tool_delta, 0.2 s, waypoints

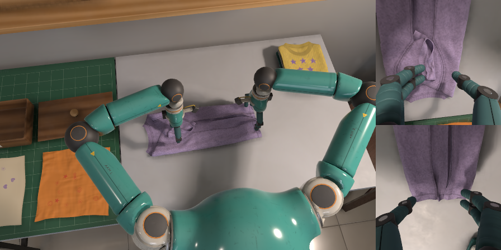R 250 1084 547, 2 100 -5, -18 5 98, 87, tips 0 -53 146, 12 51 147, -12 52 147. L -37 1083 478, 3 99 -15, 19 -16 -97, 52, tips 0 35 145, 12 -34 147, -12 -34 147. Base. Camera 1140, 0 91 42, 100 0 0

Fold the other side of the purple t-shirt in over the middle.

R500505498497500500501t500500500i500500500m500500500 L501486499500500500499t500500500i500500500m500500500 B500500500
